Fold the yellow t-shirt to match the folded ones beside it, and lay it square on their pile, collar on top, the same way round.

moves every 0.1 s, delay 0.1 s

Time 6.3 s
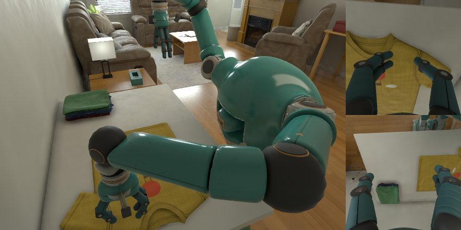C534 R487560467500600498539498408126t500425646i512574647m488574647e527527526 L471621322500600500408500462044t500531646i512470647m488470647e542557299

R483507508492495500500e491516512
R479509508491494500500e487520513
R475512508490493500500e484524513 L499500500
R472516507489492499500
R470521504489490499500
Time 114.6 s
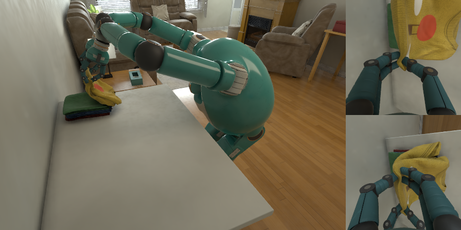C534 R399589485459589481583545532002t500481644i512500645m488500646e459548560 L410589456456589486583546532001t500504644i512487647m488486646e482548407

R496503498 L496503498
R495504498500500501500 L495504497
R494504497 L494504497
R493505497 L493505497500500501500
R492506497 L492506497
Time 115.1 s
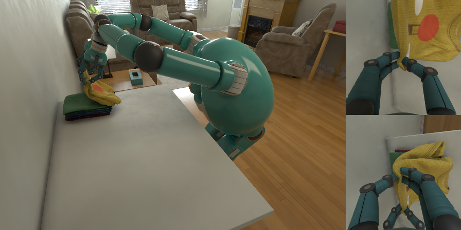C534 R396591484458589481583546532002t500481644i512500645m488500646e458550558 L407591455456589486583546532001t500504644i512487647m488486646e482550408

R491506497499501501500 L491506496
R491506496 L491506496499500501500
R491507496500500501500 L491506496
R490507496 L491507495
R490507496500500501500 L490508495500500501500
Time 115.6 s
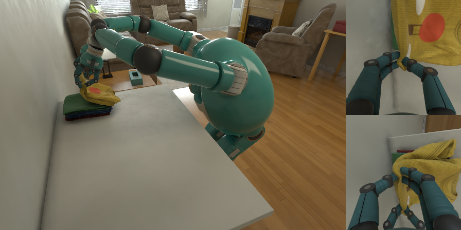C534 R391594482457588481583547531002t500481644i512500645m488500646e457552556 L402594453455588486582547531001t500504644i512486647m488486646e481551408

R490508496499500501500 L489508495
R489508496499500501500 L489508496
R489508496 L490508496500501501500
R490508495500500501500 L490508495
R490509496 L490509495499500501500
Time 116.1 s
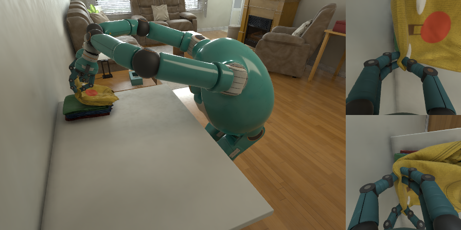C534 R385599480456588480582548531002t500481644i512500645m488500646e455555551 L397599450454588486582548531001t500504644i512486647m488486646e479555409

R490509496500500501500 L490509496
R490509497 L490508496500500501500
R490508496499500501500 L490508496500500501500
R490508496 L491508496
R491508497500500501500 L491508497
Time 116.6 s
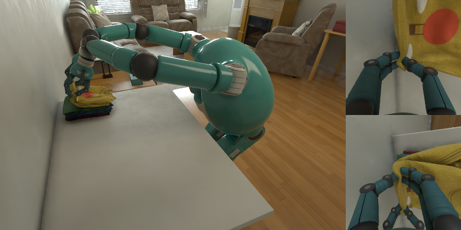C534 R380603477455587479581549531002t500481644i512500645m488500646e454558547 L391603448453587485581549531001t500504644i512486647m488486646e478558411

R492508497500500501500 L492508497500500501500
R492507497 L493508497
R493506497 L493507497
R494506497500500501500 L493506497
R494506498 L494506498
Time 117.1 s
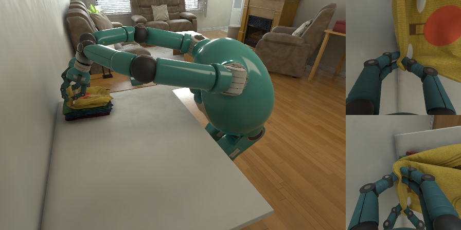C534 R376607476454587479581550531002t500481644i512500645m488500646e453561542 L387607446452587485581550531001t500504644i512486647m488486646e477561413

R495505499 L495505498499500501500
R496504498 L496504499
R497502499 L498502499
hold
hold
